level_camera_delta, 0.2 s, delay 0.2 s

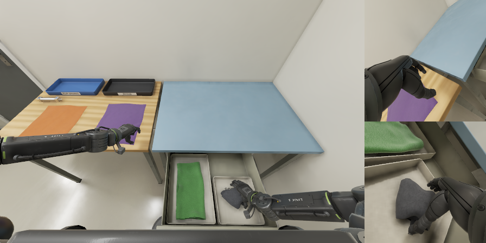R 297 785 143, 3 100 -8, -32 8 94, 81, tips 13 -19 99, 18 97 100, 4 98 100, -11 98 98, -24 96 80. L -231 546 355, 9 98 19, -42 21 -88, 30, tips 12 -10 105, 13 -69 105, 6 -37 63, -8 -34 55, -18 -33 50. Base. Head 0 50. Camera 833, 0 77 64, 100 0 0

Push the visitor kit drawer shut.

R500432500500500500500t500500500i500500500m500500500r500500499l500500500 L500500500500500500499t500500500i500500500m500500500r500500500l500500499 B500500500
